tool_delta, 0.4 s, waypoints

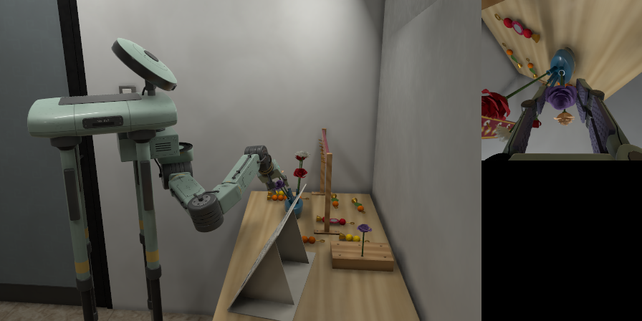R 144 629 1732, 39 70 59, -90 41 11, 47. Base. Camera 802, -1 29 96, 100 2 0

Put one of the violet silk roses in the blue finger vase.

R501500508500500500490 B500500500
